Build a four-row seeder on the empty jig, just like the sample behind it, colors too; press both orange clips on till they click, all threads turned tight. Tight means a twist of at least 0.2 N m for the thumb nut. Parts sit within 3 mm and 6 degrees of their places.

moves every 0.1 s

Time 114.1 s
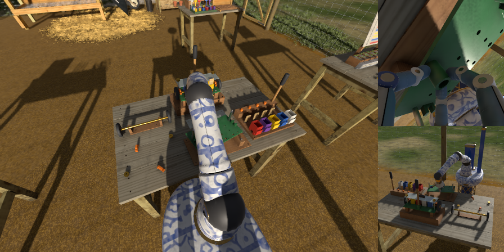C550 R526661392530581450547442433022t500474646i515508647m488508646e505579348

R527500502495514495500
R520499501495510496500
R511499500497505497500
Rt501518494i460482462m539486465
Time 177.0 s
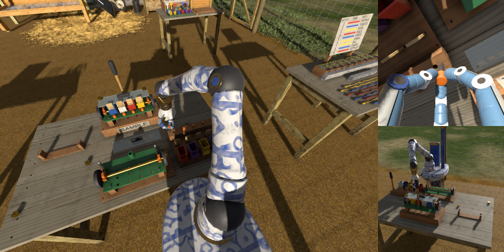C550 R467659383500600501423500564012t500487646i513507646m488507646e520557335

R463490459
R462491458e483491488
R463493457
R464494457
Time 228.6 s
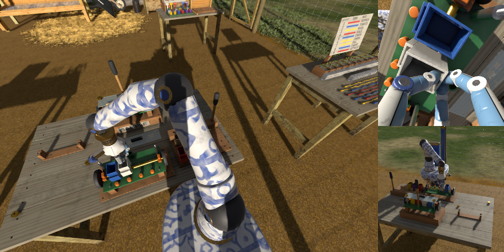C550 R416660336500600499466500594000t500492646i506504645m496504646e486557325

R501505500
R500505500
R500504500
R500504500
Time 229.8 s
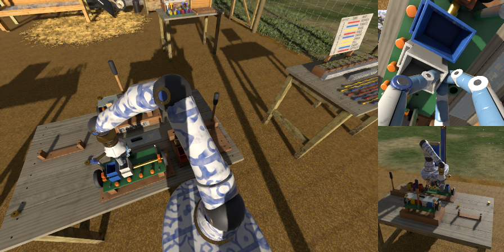C550 R416663336500600499466500594003t500489647i508506645m494506647e485558326

R501499500t500497499i502501499m498501499
R501489500t500490499i508504500m489505499
R502479500t500495500i503501501m494502500
R511475502t500493501i508503502m491503501
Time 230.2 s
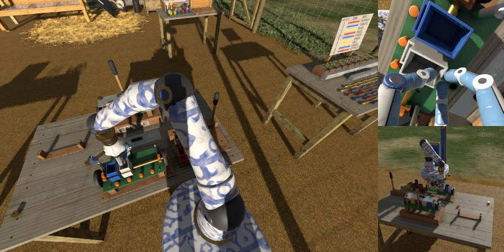C550 R417659336500600499466500594016t500482646i512508645m488509646e487556325

R524478504m494502501
R539485507i505502501e532481494
R549492509e537481493
R553497511e537482491
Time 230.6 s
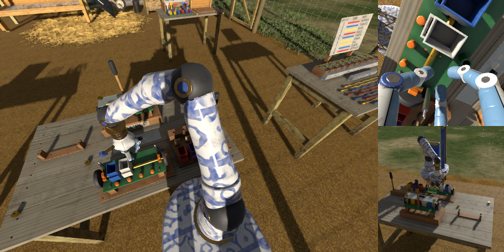C550 R431652338499600500466500594025t500479647i517510647m482510647e500548321

R554500511e535484488
R553503512500499499500e531487488
R553505514e529490489
R551508517
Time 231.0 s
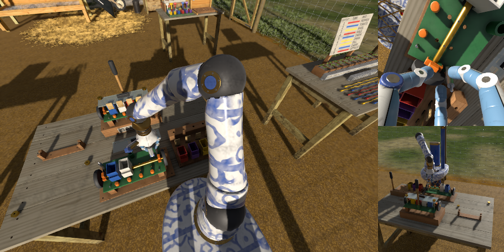C550 R454653343499600500465499594026t500479647i518510647m482511647e514542316

R549511519
R547514522
R543516524
R536516523
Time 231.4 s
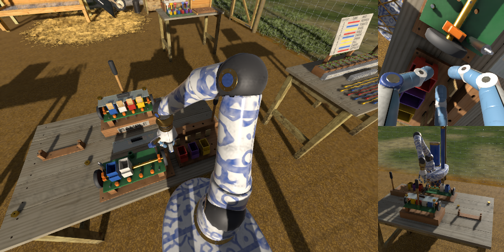C550 R473659352499600500465500594026t500479647i518510647m482511647e522542316

R529515520e515508512
R522512516
R516509512
R509505507
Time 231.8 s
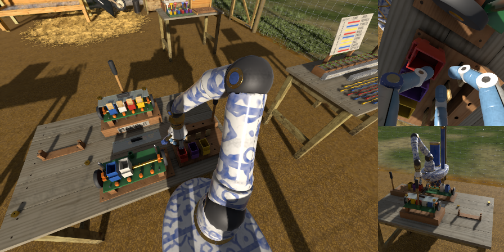C550 R483664359500600500465500594026t500479647i518510647m482511647e528545320

hold
R500499500501500500500
hold
hold
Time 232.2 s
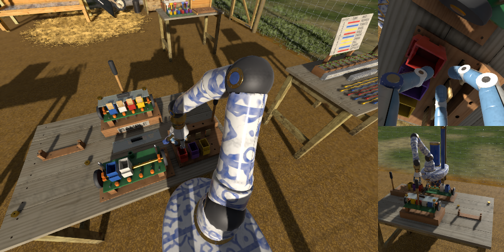C550 R484665360500600500465499594026t500479647i518510647m482511647e528545320

R499510499
R499519499t500503500i497498500m503498500
R499522499t500505500i495497500m505497500
R500518500t500505500
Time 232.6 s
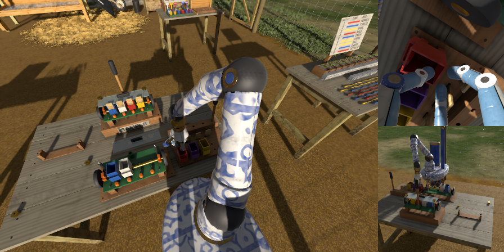C550 R484671359500600500465500594021t500481647i516509647m484509647e526547324

R500511500t500505500i495497500m505497500
Rt500505500i495497500m505497500
Rt500505500i495497500m505497500
Rt500505500i495497500m505497500
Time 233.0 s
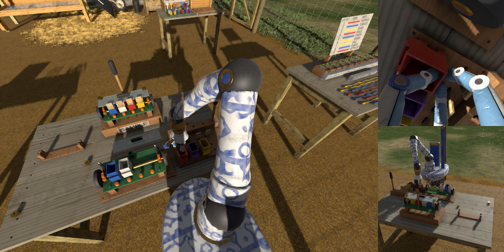C550 R484674359500600500465500594009t500487647i510506647m489506647e525549326

Rt500505500i495497500m505497500
Rt500500499i499499499m505497499
Rt500503498i497498498m503498498
Rt500514493i484490489m515490490
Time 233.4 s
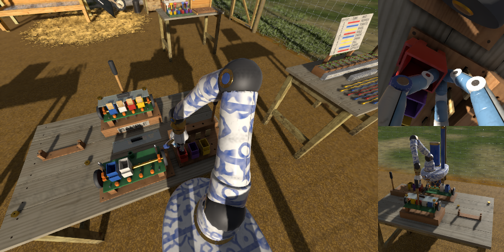C550 R484674359500600500465499594004t500488647i508505648m492505648e525549326

Rt500525485i472483477m526484478
Rt500530479i466479467m533480467
Ri468480468m532480468
Ri468480468m532481468
R500498500
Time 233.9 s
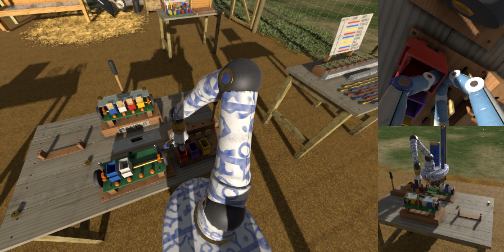C550 R484674359500600500465499594000t500491646i505504646m495504646e525549326

R499489499
R498478498
R492466496
R484458493e501484476
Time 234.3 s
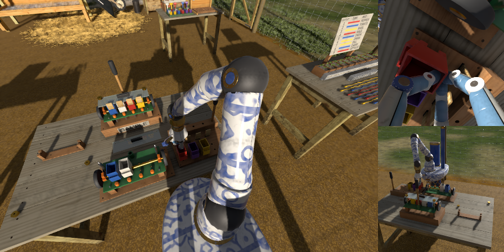C550 R483667359500600501465499594000t500491646i505504646m495504646e526545320

R477457490
R472459488
R465465486
R461471484
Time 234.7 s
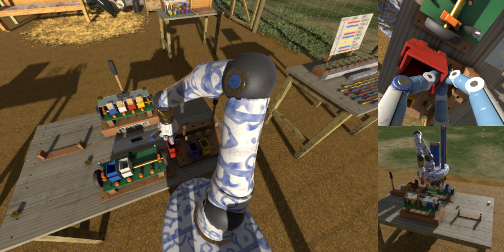C550 R471648354500600501465499594000t500491646i505504646m495504646e523539311

R457482482
R454493482
R452506483e477512520
R454514485e475516524
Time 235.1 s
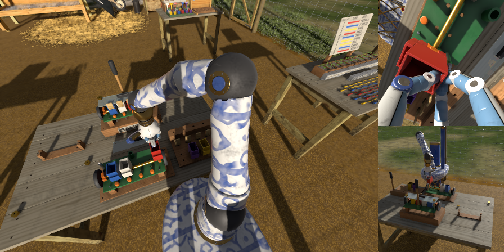C550 R452645347500600501465500594000t500491646i505504646m495504646e514540314

R459519488
R463520490
R469519492
R475517493
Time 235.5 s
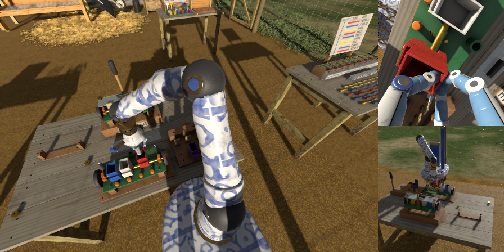C550 R436653342500600500465500594000t500491646i505504646m495504646e503548322

R480514495
R484511496
R490506498
R497502499
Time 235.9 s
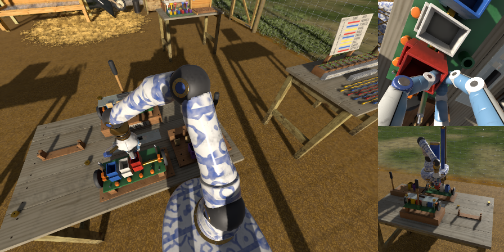C550 R429658340500600500465500594000t500491646i505504646m495504646e496551324

hold
hold
R500500500
R500502500
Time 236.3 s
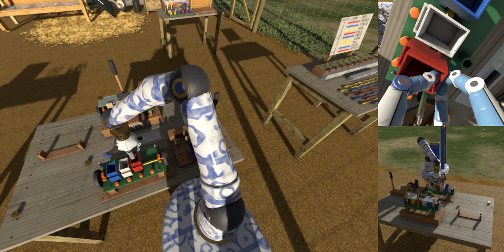C550 R429658340500600500465500594000t500491646i505504646m495504646e496551324

R501504500499499500500
R501505500
R501505500499499500500
R500505500
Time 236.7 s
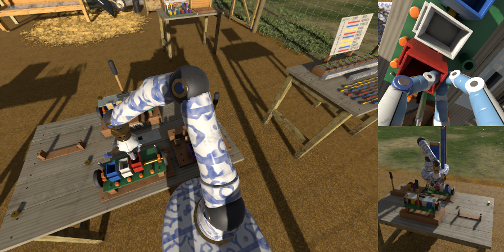C550 R429660340500600499464501593000t500491646i505504646m495504646e496552326

R500505500
R500505500
R500505500
R500505500
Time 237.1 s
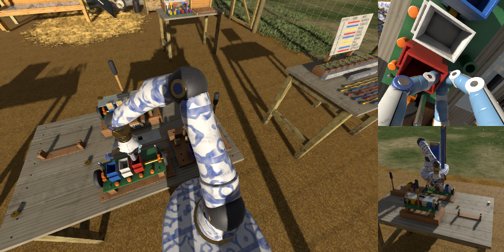C550 R429662340500600499464501593000t500491646i505504646m495504646e495554326

hold
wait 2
Rt500515491i482489486m518489486
R501501500t500499500i499500500m501500500
Ri501500500m499500500
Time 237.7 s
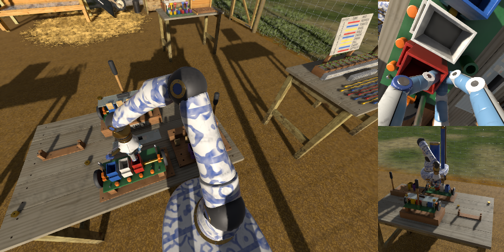C550 R429663341499600499464501593001t500490646i506505646m494505646e495554327

Rt500499500i501500500m499500500
Rt500499499i501500499m499500499
R500499499t500498499i502501499m498501499
R500489499t500491500i510504500m492504500
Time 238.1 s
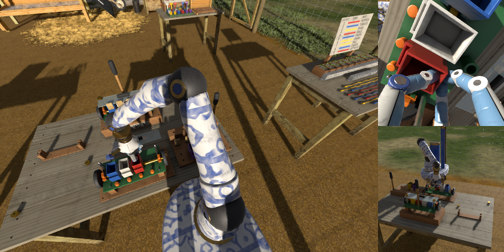C550 R429663340500600499464501593006t500488646i508506646m492506646e495554327

R502477500t500495500i506502500m496501500e511491495
R513473505t500492501i508503501m492503501
R527475510t500496501i505503501m494503501
R540481515500500500500
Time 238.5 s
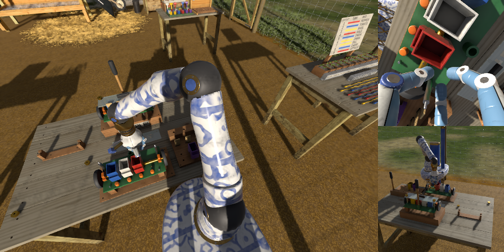C550 R437652343499600499464500593023t500479647i516510647m484510647e502548323

R549487518i503501500
R553494519
R555498519e533490489
R555502519e531493491
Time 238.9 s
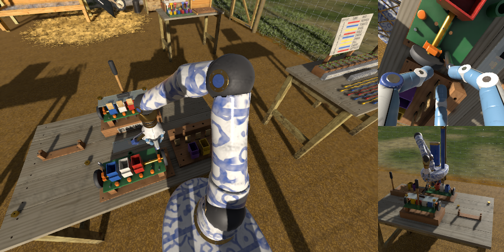C550 R459650351499600500464500593026t500479647i518510647m482511647e516542317

R554506520500501499500e527496493
R553510520e524498495
R553513520e523501498
R552514519e523502501
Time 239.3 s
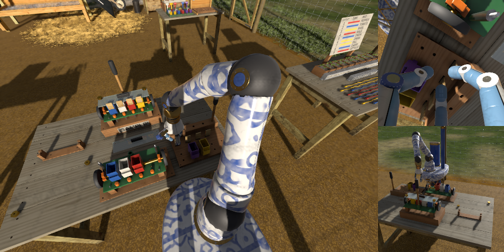C550 R482654359499600500464500593026t500479647i518510647m482511647e527541315

R552515519e523504503
R552515520e523506504
R550515519e523508504
R546514517501501499500e521508504
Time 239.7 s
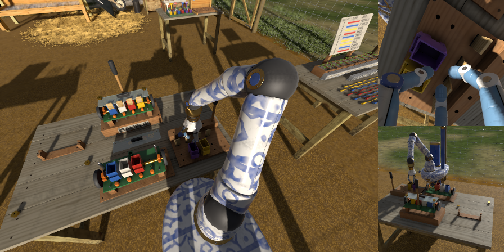C550 R503661367499600500464500593026t500479647i518510647m482511647e538544316

R539512514
R530509511
R522506508
R512503505
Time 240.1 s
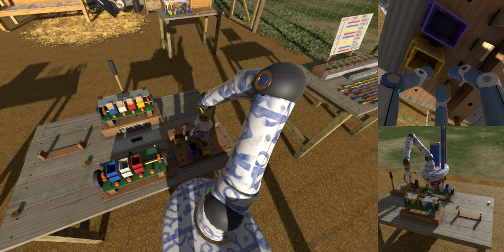C550 R515665371500600500465500594026t500479647i518510647m482511647e544547318

R504501502
R500500500
hold
R500501500
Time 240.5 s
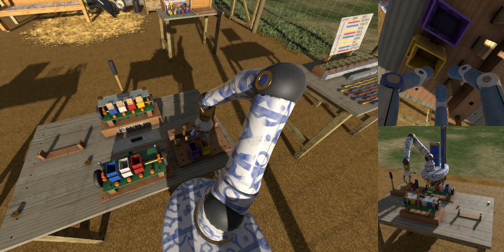C550 R515665371500600500465500594026t500479647i518510647m482511647e544547318

R499509499
R499518499t500504500i498499500m503498500
R499521499t500506500i496498500m505497500
R500518499i496498500
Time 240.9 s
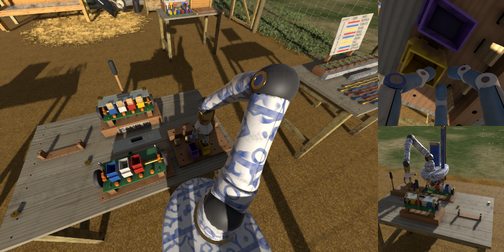C550 R515672371500600500465500594020t500483647i516509647m485509647e544550322

R500510499t500506500i496498500m505497500
R500503500t500506500i496498500m505497500
Rt500506500i496498500m505497500
Rt500506499i496497500m505496499
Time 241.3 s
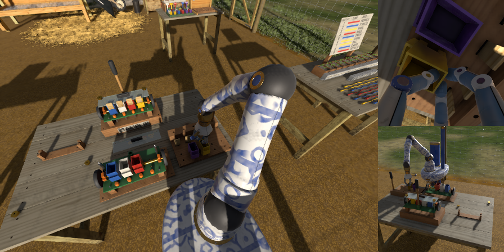C550 R515674371500600500465500594009t500489647i512507647m490506648e544551323

Rt500502499i496497500m506496499
Rt500500499i495497500m506496499
Rt500507497i493496496m508495495
Rt500519490i481489486m519488485
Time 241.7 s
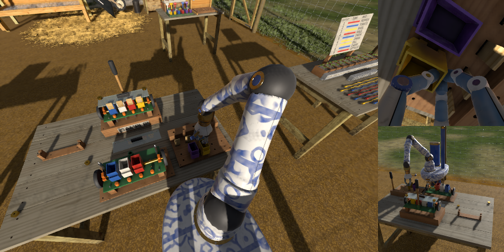C550 R515673371500600500465500594002t500490647i508505646m494505647e544551323

Rt500529481i472483474m529482472
Rt500530478i470481471m531480469
Ri471481472
Ri470481471m529479470
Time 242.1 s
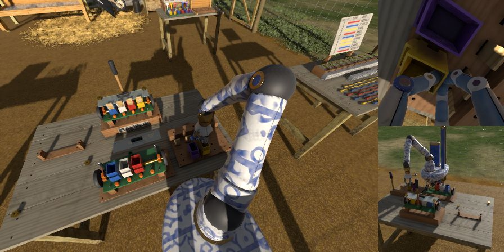C550 R515674371500600500465500594000t500492646i506505645m496505645e544551323

R500498500
R500488500
R498474499
R494460497m531480468e499482475
